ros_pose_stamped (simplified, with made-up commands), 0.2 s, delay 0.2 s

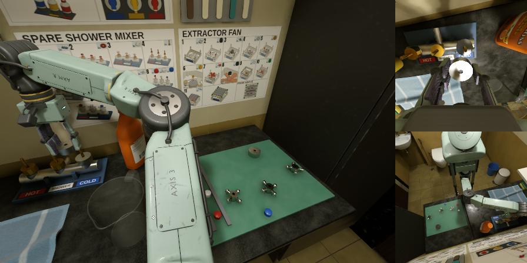R 725 270 164, -2 -1 -100, -7 -100 1, 45. Base. Head -13 34. Camera 242 -21 489, 80 -19 -57, -23 -97 0
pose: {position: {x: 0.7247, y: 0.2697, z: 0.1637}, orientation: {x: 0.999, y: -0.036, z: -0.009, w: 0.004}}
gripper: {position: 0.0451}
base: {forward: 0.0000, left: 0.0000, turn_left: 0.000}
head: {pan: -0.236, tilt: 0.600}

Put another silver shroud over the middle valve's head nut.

pose: {position: {x: 0.7491, y: 0.3347, z: 0.1445}, orientation: {x: 1.000, y: -0.018, z: -0.002, w: 0.001}}
gripper: {position: 0.0393}
base: {forward: 0.0001, left: 0.0000, turn_left: 0.000}
head: {pan: -0.233, tilt: 0.600}
